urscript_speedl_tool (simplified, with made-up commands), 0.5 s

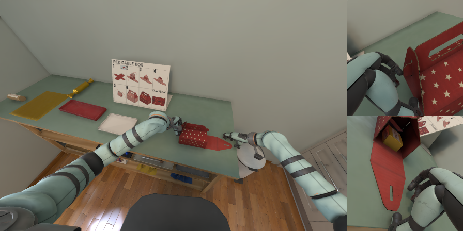R 309 588 319, -13 99 11, -73 -17 66, 31, tips 13 10 91, 13 69 91, 5 37 62. L 34 519 365, 39 92 -9, -22 0 -98, 31, tips 13 -9 91, 13 -69 92, 5 -37 62. Base. Head 4 44. Camera 596, -1 75 67, 100 1 0

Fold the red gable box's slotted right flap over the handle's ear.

right: speedl(in_tool([0.006, 0.009, 0.015, -0.01, 0.00, 0.00]), a=5)
right: rq_move(158)
right: set_thumb([-0.002, 0.000, 0.000])
right: set_index([0.000, 0.000, 0.000])
right: set_middle([0.000, 0.000, 0.000])
left: speedl(in_tool([0.000, 0.000, 0.000, 0.00, 0.00, 0.00]), a=5)
left: rq_move(157)
left: set_thumb([0.000, 0.000, 0.000])
left: set_index([0.000, 0.000, 0.000])
left: set_middle([0.000, 0.000, 0.000])
set_base([0.000, 0.000, 0.000])
set_head([0.00, 0.00])
